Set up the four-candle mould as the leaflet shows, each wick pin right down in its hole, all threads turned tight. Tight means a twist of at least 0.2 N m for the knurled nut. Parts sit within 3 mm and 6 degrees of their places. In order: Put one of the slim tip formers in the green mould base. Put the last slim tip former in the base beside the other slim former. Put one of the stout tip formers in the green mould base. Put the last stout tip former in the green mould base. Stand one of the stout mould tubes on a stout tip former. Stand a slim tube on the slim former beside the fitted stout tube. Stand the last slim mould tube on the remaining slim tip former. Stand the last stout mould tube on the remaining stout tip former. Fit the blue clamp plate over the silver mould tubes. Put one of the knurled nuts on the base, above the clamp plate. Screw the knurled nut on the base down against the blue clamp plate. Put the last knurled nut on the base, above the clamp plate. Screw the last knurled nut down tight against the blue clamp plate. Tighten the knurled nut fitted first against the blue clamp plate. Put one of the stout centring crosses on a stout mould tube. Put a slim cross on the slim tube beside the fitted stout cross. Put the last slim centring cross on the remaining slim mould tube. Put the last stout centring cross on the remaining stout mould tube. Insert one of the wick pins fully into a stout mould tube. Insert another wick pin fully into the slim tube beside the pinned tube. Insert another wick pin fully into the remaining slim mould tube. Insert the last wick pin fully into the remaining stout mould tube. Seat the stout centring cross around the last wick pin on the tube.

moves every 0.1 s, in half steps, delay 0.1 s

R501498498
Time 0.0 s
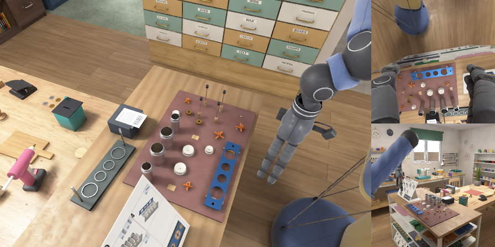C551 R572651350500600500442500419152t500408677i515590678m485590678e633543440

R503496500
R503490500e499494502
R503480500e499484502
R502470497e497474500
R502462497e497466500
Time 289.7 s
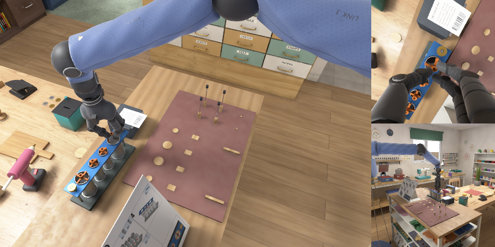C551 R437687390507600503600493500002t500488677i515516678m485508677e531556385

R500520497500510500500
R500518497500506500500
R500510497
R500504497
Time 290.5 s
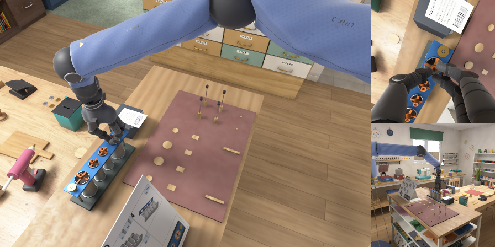C551 R437692390507600502600493495002t500487677i515516678m485508677e530560384

Rt500499500i500501500m500501500
Rt500498500i500502500m500502500
Rt500497500i500503500m500504500
Rt500496500i500504500m500505500
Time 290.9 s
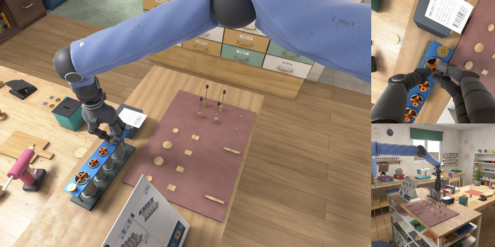C551 R437692390507600502600493495006t500485677i515518678m485509677e530560384

Rt500491500i500507500m500511501
Ri500503500m500510501
Rt500495500m500508501
hold
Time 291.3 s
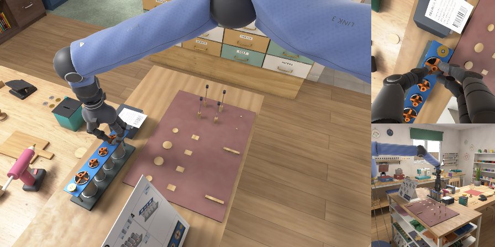C551 R437692390507600502600493495022t500477677i515523678m485520678e530559384

hold
hold
R501480496m500501500
R502458497
R510432503500502500500
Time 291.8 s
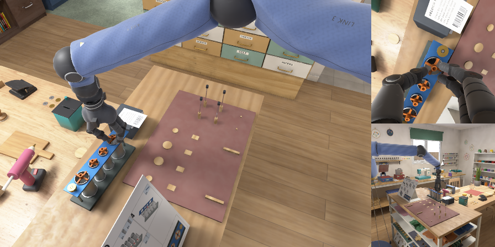C551 R437688390507600502600493495024t500476677i515523678m485522678e531557385

R523420510e518450516
R543416523500506500500
R563424535500510500500
R585440550498512499500
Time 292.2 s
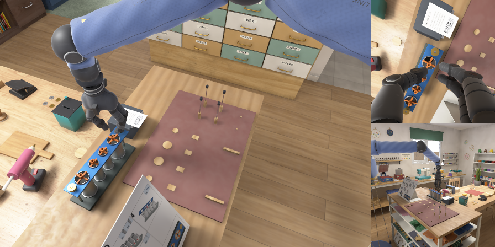C551 R443673394506600503599494492024t500476677i515523678m485522678e542545394

R599456558500514497500
R607470561500514497500
R610480563498514499500
R610484563498516499500e597490551
